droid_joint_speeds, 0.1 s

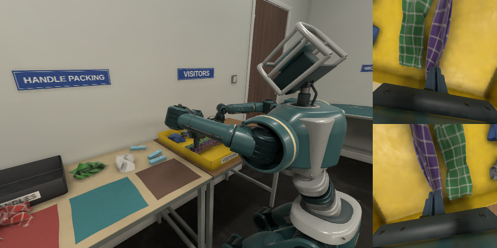R joints 88 30 -90 88 -95 79 -31, 534 -96 847, 14 12 -98, 99 -2 14, 2. L joints 102 26 -109 88 -81 66 -30, 528 77 846, 14 -13 -98, -99 0 -14, 2. Torso joints 287. Base. Camera -187 701 1287, 76 -58 -30, -62 -79 -2

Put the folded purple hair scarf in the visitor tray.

[-0.10, 0.08, -0.06, 0.19, -0.11, -0.10, 0.13, 1.00, -0.08, 0.03, -0.07, 0.14, -0.13, -0.12, 0.13, 1.00, 0.000, 0.000, 0.000, 0.00]
